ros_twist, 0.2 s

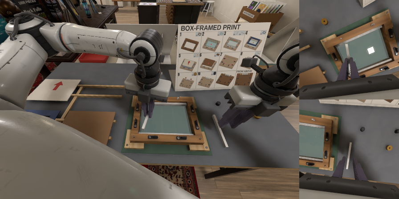R 428 -136 62, 0 0 -100, 41 -91 0, 30. L 350 142 49, -1 0 -100, 16 -99 0, 8. Base. Camera 139 34 419, 58 28 -77, 44 -90 0

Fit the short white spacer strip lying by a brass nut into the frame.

right_twist: {linear: {x: 0.000, y: 0.000, z: 0.000}, angular: {x: 0.00, y: 0.00, z: 0.00}}
right_gripper: {position: 0.030}
left_twist: {linear: {x: -0.003, y: 0.006, z: -0.066}, angular: {x: 0.01, y: 0.01, z: 0.13}}
left_gripper: {position: 0.005}
cmd_vel: {linear: {x: 0.000, y: 0.000}, angular: {z: 0.00}}
